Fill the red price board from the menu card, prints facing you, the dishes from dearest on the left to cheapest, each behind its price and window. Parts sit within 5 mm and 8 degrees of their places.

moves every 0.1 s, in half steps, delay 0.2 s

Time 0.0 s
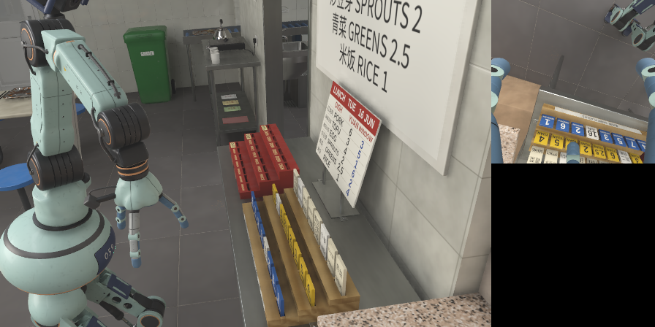C528 R438636420500600500506500600142t500418647i571541647m429541647e385544482

hold
B503502501
B510507504
B520513509
B530520513
B538525516
B545530519
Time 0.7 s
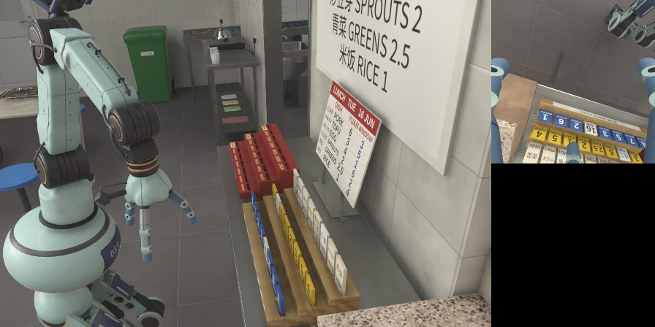C528 R447636426500600500503500600142t500418647i571541647m429541647e393544488

B550534521
B553536522
B553535522
B552535522
B547532520
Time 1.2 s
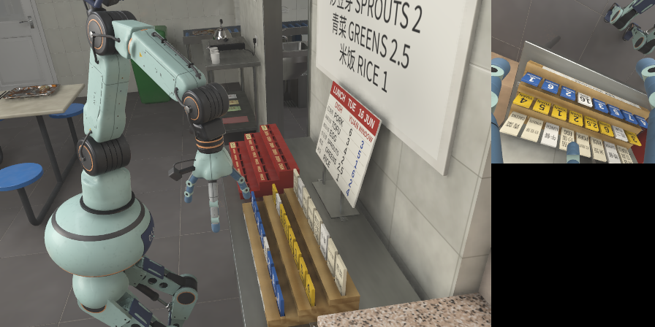C528 R481636450500600500495500600142t500418647i571541647m429541647e422544507

B542529518
B536524515
B528519512
B519512508
B508505504
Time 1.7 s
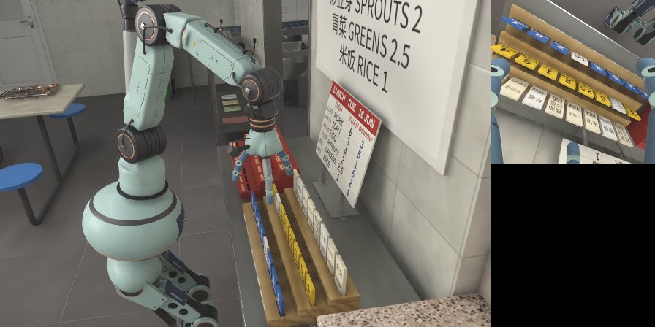C528 R506636472499600500489500599142t500418647i571541647m429541647e443544525

hold
hold
hold
hold
hold
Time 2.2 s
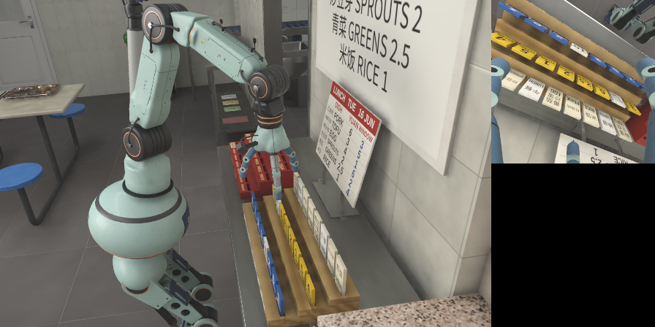C528 R507636473500600500488500599142t500418647i571541647m429541647e445544526

hold
hold
E500505
E498522
E496543
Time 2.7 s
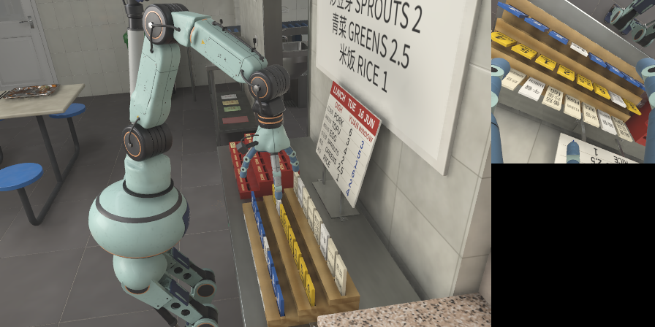C528 R508636473500600500488500599142t500418647i571541647m429541647e445544526

E495553
E496543
hold
hold
hold
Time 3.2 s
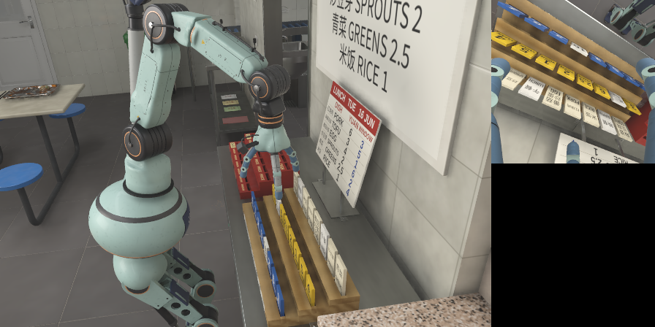C528 R508636473500600500488500599142t500418647i571541647m429541647e445544526

hold
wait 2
R500500500500504500500t500503500i497498500m503498500
R498500500500510500500t500512500i490494500m510494500
R498502500500518500500i490494500m510494500
R496506500500524500500t500510499i491495499m509495499
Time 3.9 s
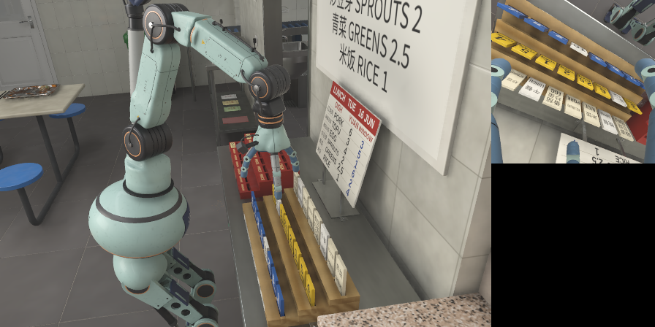C528 R508636473500600500492500600137t500423647i566538647m434538647e445544526

R496508500500530500500t500506500i491495500m509495500
R496510500500536500500t500505500i490495500m510495500
R496514500500538500500t500505500i490494500m510494500
R496518500500538500500t500507500i490494500m510494500
R496522502500538500500t500508500i490494500m510494500
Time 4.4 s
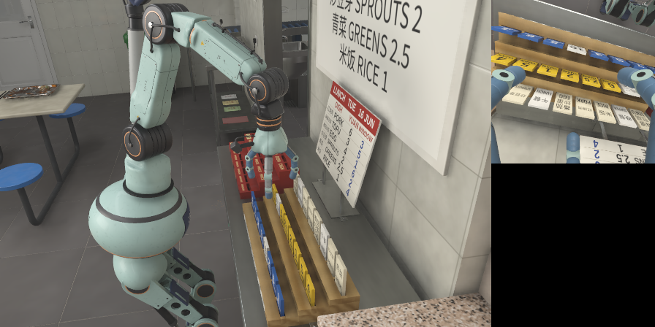C528 R507638474500600500521500598104t500436647i550529647m450529647e445544526

R496526502500538500500t500508500i490494500m510494500
R496530500500536500500t500508500i490494500m510494500
R494534500500536500500t500509500i490494500m510494500
R494538500500538500500t500509500i489494500m511494500
R496540500500538500500t500511500i489494500m511494500
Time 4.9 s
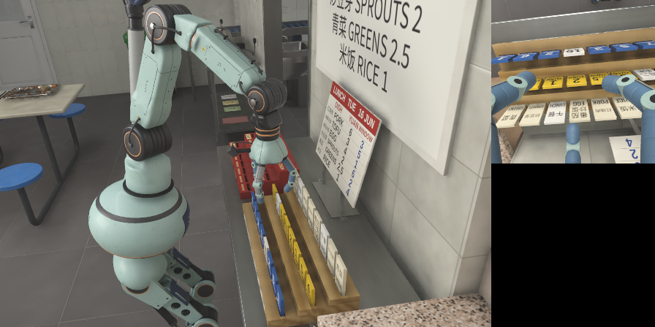C528 R505646474499600500554500584073t500449647i535520647m465520647e446545525

R496544500500538500500t500512500i489494500m511494500
R496546500500538500500t500512500i491495500m509495500
R496548502500538500500t500513500i495497500m505497500
R496548500500536498500t500513500i497498500m503498500
R494548500500536498500t500503499i495497498m505497498
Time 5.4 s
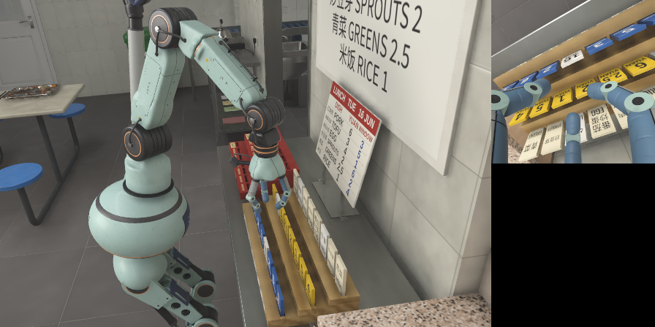C528 R504658474499600500580500560039t500468647i521512647m479512647e450547522

R494548500500538500500t500509496i485491493m515491493
R496546500500538500500t500504499i496498499m504498499
R496546500500536500500t500510498i493496497m507496497
R496544500500532500500t500499502i508505503m492505503
R496540500500528500500t500498502
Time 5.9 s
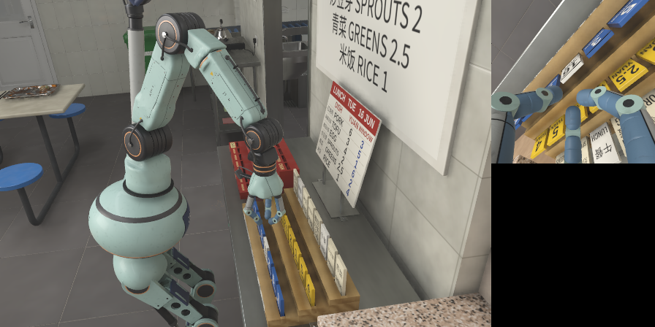C528 R503671474500600500596500529016t500480645i512507644m488507644e455550518

R498532500500522500500
R498528502500512500500
R498520502498506500500
R500512500
R500506500
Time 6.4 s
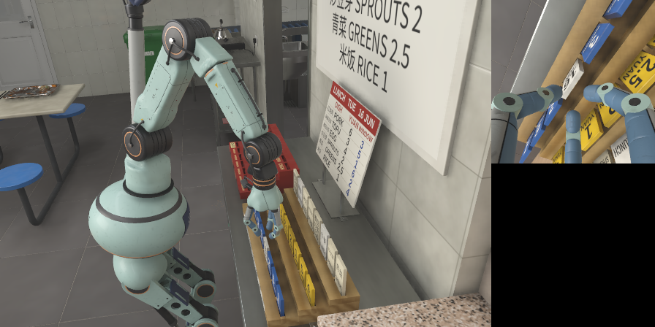C528 R502679474500600500599500512029t500478647i519511646m481511646e459553515

hold
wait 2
R502506500
R504512502t500505500i497498501m503498501
R504524502
R502534502t500505500i496497500m504497500
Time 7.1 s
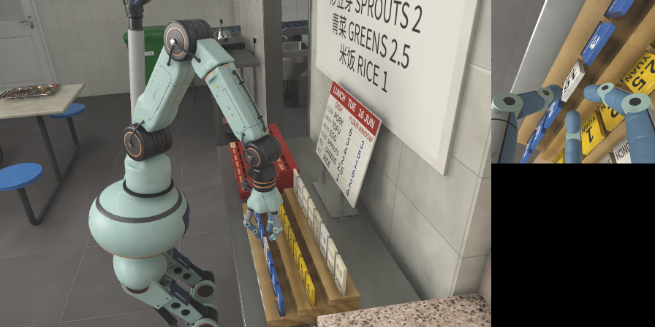C528 R502681474500600500599500512029t500478647i519511646m481511646e460554515

R500542502t500505500i495497500m505497500
R500542500t500505500i495497500m505497500
R500538500t500505500i495497500m505497500
R500526500t500501500i495497500m505497500
R500518500t500500499i495496499m500500499
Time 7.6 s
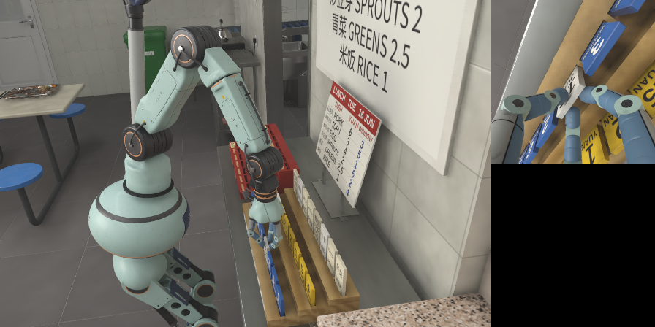C528 R503690475500600500599500512014t500486647i513508647m487508647e465559511

R500510500i495496499m499500499
R500506500t500502499i499498499m501499499
Rt500513494i487492491m514491492
Rt500523488i476485481m526484482
Rt500529481i470480471m531481473
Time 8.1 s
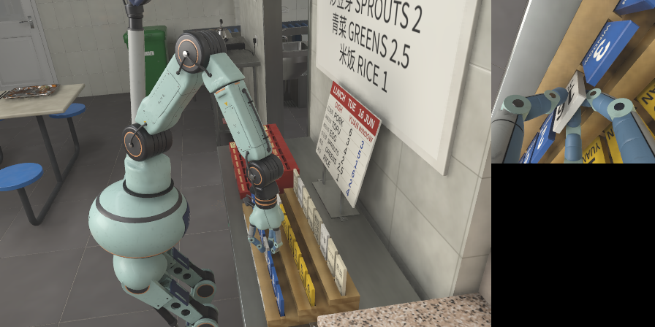C528 R503694475500600500599500512009t500485647i508506647m490507646e467560510

Ri472480473m528481475
Ri473481474m527482476
R500498500t500527482m528482474
R500486500i473480474
R500468500
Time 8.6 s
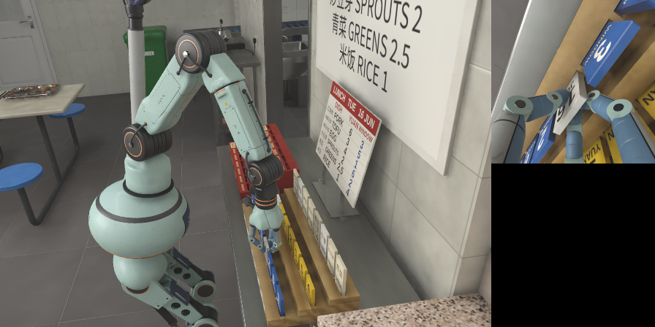C528 R503694475500600500599500512002t500488646i505505645m495505644e467560510

R500438502
R500414506
R497402522
R493404542
R490418568
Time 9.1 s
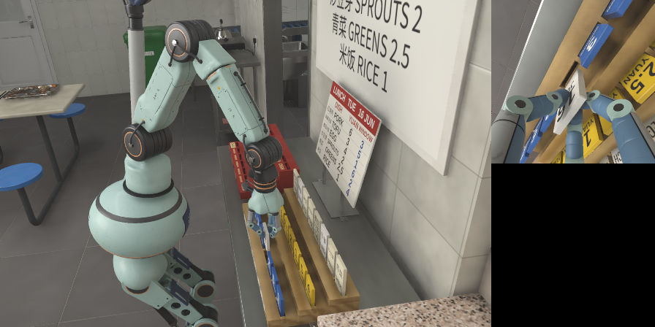C528 R503676477500600499599500512002t500488646i505505645m495505644e457551518

R489444588i474479475
R488468604502500500500
R488490608
R486504611
R486512613
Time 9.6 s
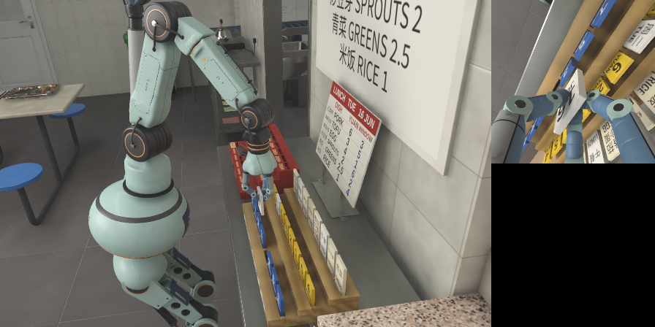C528 R500663500500600499599500512002t500488646i505505645m495505644e443542533

R486514615
R488516614
R488516612
R488516612
R486514613
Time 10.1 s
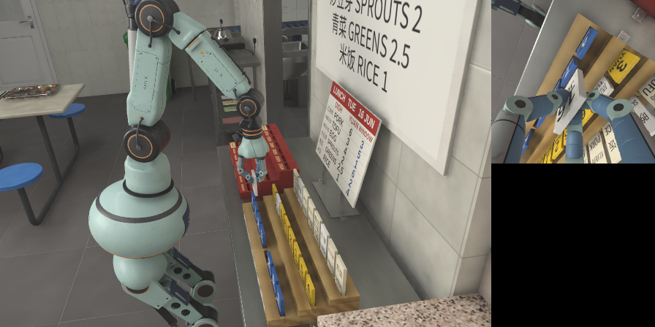C528 R496666531500600499599500512002t500488646i505505645m495505644e436540540

R486514613t499527482i475478475
R486516613
R486516613
R488514614
R488514614
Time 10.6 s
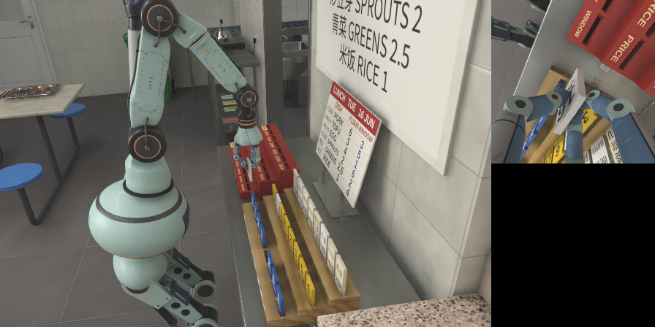C528 R492670560500600498599500512002t500488646i505505645m495505644e438541544

R486516615
R486516617
R486516615504500502500
R486516615
R486516615
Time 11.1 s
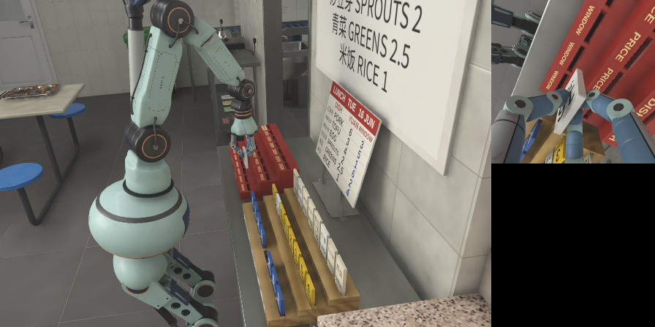C528 R489673591500600499599500512002t500488646i505505645m495505644e445544555

R486516615t499527481i476477475
R486516615
R486516615
R486516613
R486516615
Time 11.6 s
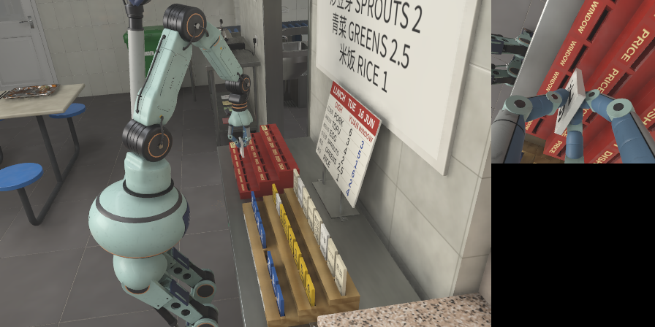C528 R485677621500600499599500512002t500487646i506504645m496505644e451552571

R486516615
R486516615t499528482i476478476
R486516613
R486516609
R487516594
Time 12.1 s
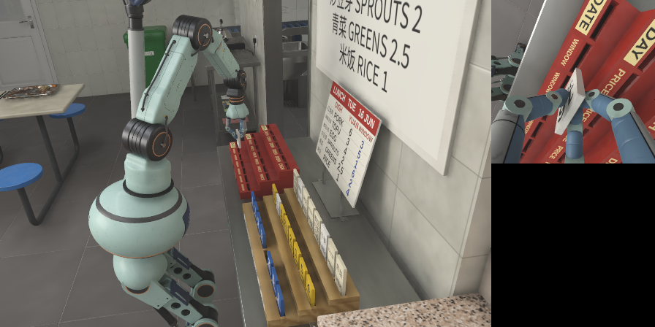C528 R481681651500600499599500512002t500487646i506504645m496505644e453563591

R491516576t499528482i476477476
R494516552t499528482
R497516526t499528482
R498510510t499528481
Rt499528481
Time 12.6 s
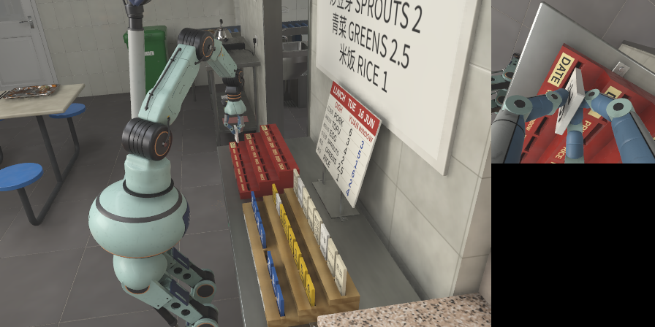C528 R479686669500600499599500512002t500487646i506504645m496505644e452574602

Rt499528481
Rt499528481
Rt499528481m526481474
R502504498502504500500t499528481
R504508496502510502500t499528481i476478477
R506508494502514504500t499528481
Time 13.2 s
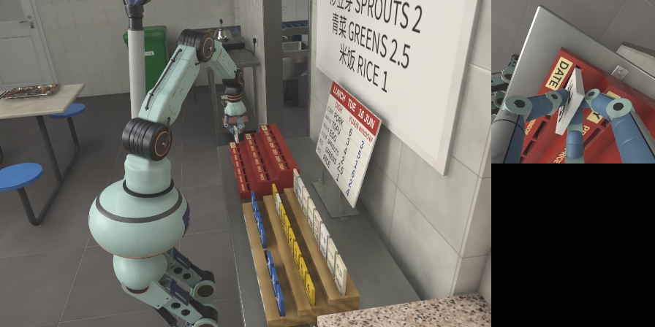C528 R479686669500600500599500511002t500487646i506504645m496505644e453574602

R504508494500512502500t499528481
R502508498500506500500t499528481
R500508500t499528481i477478477
R500510500t499528481
R500512500t499528481m526481473
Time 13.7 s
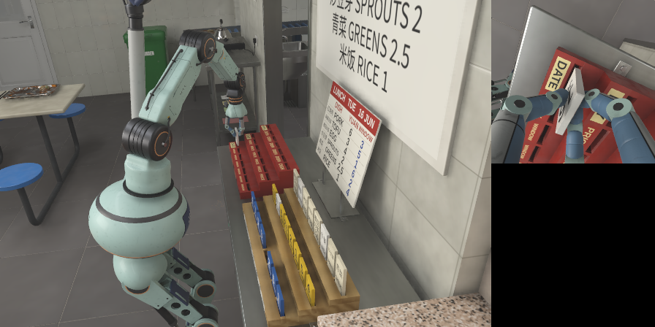C528 R480689668499600501600501503002t500487646i506504645m496505644e454575602

R500512500t499528481
R500512500t499528482i477478478
R500512500t499528481m526480473
R500510500t499528481
R500510500t499528481
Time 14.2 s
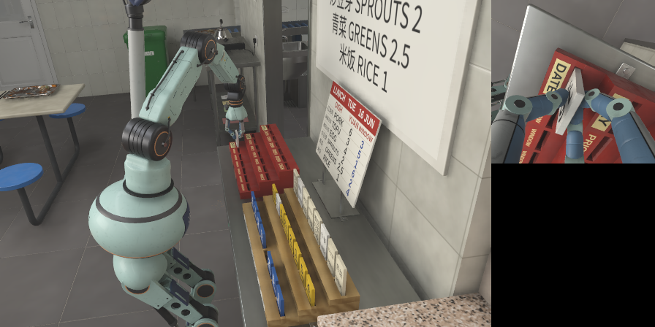C528 R480692668499600501600501503002t500487646i506504645m496505644e454576603

R500510500t499528481i477479478
R500510500t499528481
R500506500t499528481
Rt499528482i478479479
Rt499528482m527480472
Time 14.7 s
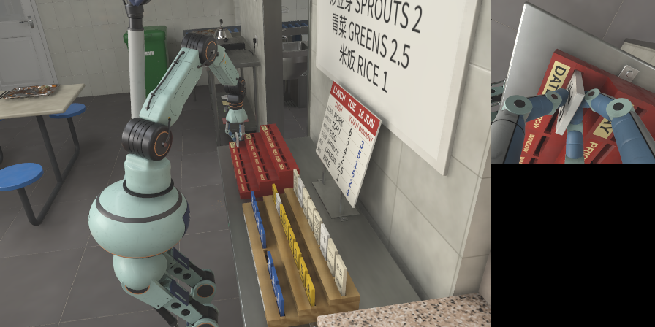C528 R480694668499600501600501503002t500487646i506504645m496505644e455577604

Rt499528482
Rt499521488i482486486m520485482
Rt500506497i495495497m506495496
R500498500t500499500i501501500m499501500
R500496500t500497500i503502500m497502500
R500492500t500496500i505503500m495503500
R500482500t500491499i510505500m489504501
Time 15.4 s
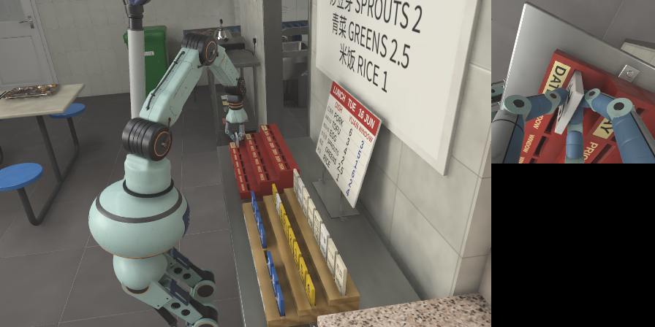C528 R480694668499600501600501503006t500485647i508505646m495506645e455577604

R500468498t500492500m489504502
R502448494t500497500i507503501m491503502
R503436482i504502501
R506444452500498500500
R509460418
